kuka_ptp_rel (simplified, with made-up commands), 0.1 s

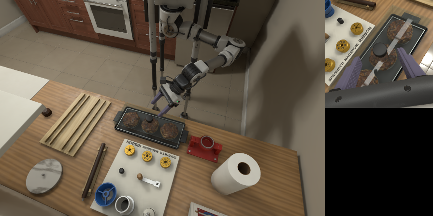R joints -83 83 83 122 81 55 15, 719 31 156, 45 -56 -69, -78 -62 0, 68. Torso joints 630. Base. Camera 1132 154 786, -55 -13 -83, -23 97 0

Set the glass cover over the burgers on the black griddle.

PTP_REL {A1 -1.49, A2 0.43, A3 -1.63, A4 0.19, A5 -1.90, A6 1.32, A7 0.92}
